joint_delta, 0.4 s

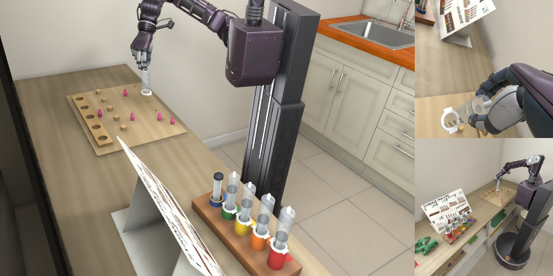R joints 121 39 -106 115 103 -48 16, 446 -13 272, 0 0 -100, 52 86 0, 25, tips 13 20 104, 20 57 105, 6 59 105, -9 36 47, -18 35 43. Torso joints 632. Base. Camera 597 1163 765, -27 -78 -56, -96 29 6

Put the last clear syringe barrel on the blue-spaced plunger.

R500500500500500500500485t502519494i499492498m499490497r500499500l501499501 B473604501
